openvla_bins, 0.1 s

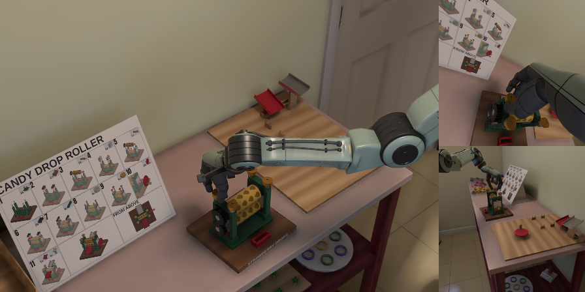R -5 114 1675, 1 75 66, -35 -61 71, 24, tips 19 36 148, 32 80 150, 7 78 149, -13 52 67. Base. Camera 1358, 0 -75 -66

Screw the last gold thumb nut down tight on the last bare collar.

128 128 128 128 106 111 55 128 128 128 128 128 128 128 128 128 128 128 129 128 128 128
